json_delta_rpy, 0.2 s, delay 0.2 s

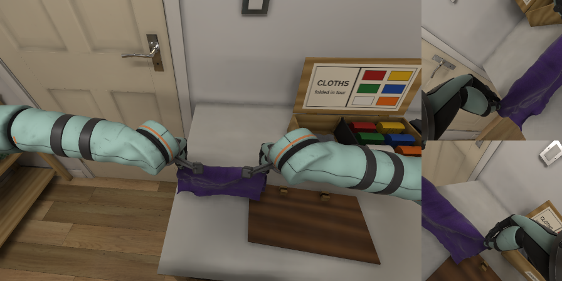R 460 -98 141, 0 0 -100, 100 1 0, 0, tips 15 39 104, 18 49 104, 4 39 106. L 462 116 142, 0 0 -100, -100 0 0, 0, tips 13 -32 104, 18 -41 105, 4 -39 104. Base. Head 5 38. Camera 159 8 564, 68 7 -73, 9 -100 -1

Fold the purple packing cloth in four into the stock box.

{}
